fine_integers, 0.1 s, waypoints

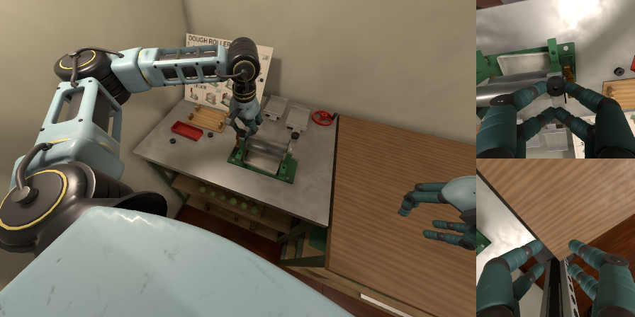R 371 -265 214, 0 0 -100, -51 -86 0, 32, tips 19 -24 131, 19 24 131, -19 24 131, -19 -25 131. L 460 194 174, 12 0 -99, 4 100 0, 18, tips 19 17 130, 19 -17 131, -19 -5 126, -19 5 126. Base. Head 29 56. Camera 116 34 557, 49 27 -83, 48 -88 0
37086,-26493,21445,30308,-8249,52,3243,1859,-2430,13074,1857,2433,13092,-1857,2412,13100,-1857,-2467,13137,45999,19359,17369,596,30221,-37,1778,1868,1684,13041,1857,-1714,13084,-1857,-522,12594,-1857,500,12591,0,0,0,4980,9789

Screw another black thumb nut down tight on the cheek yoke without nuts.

37049,-26503,21455,30204,-8206,-4,3202,1859,-2489,13064,1857,2407,13087,-1857,2471,13052,-1857,-2526,13064,45754,18619,17436,7146,29401,-444,214,1863,-1470,11190,1857,2720,9854,-1857,2493,10170,-1857,-2514,10166,0,0,-1,4814,9789
